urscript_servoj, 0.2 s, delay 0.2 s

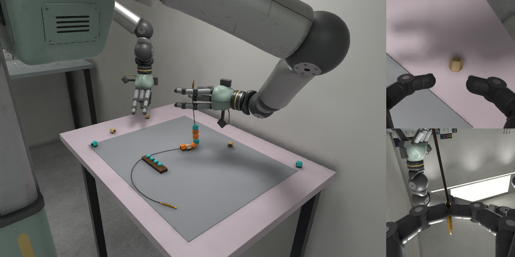R joints 63 42 -106 86 -1 62 -40, 437 -12 204, -33 95 0, -95 -33 1, 0, tips 0 -12 129, 23 77 145, 0 6 131, -23 78 145. L joints 86 51 -121 100 -57 -3 0, 451 300 51, -7 -6 -100, 73 67 -9, 33, tips 0 26 129, 23 -98 133, 0 -24 131, -23 -102 129. Torso joints 889. Base. Camera -137 -668 487, 60 67 -43, 75 -66 2
servoj([1.1013, 0.7391, -1.8556, 1.5011, -0.0108, 1.0858, -0.6943]) # right
rq_move(255) # right
set_thumb([0.000, -0.012, 0.129]) # right
set_index([0.023, 0.077, 0.145]) # right
set_middle([0.000, 0.006, 0.131]) # right
set_ring([-0.023, 0.078, 0.145]) # right
servoj([1.4935, 0.8897, -2.1055, 1.7491, -0.9928, -0.0574, -0.0012]) # left
rq_move(188) # left
set_thumb([0.000, 0.026, 0.129]) # left
set_index([0.023, -0.098, 0.133]) # left
set_middle([0.000, -0.024, 0.131]) # left
set_ring([-0.023, -0.102, 0.129]) # left
set_torso([0.889])
set_base([0.000, 0.000, 0.0000])

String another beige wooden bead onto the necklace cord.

servoj([1.1010, 0.7383, -1.8552, 1.4991, -0.0109, 1.0869, -0.6938]) # right
set_thumb([0.000, -0.006, 0.126]) # right
set_middle([0.000, -0.003, 0.126]) # right
servoj([1.4088, 0.8341, -2.1200, 1.6427, -0.9193, -0.0623, -0.0905]) # left
rq_move(210) # left
set_thumb([0.000, 0.021, 0.129]) # left
set_index([0.023, -0.103, 0.128]) # left
set_middle([0.000, -0.018, 0.131]) # left
set_ring([-0.023, -0.103, 0.130]) # left
set_base([0.000, 0.000, 0.0001])
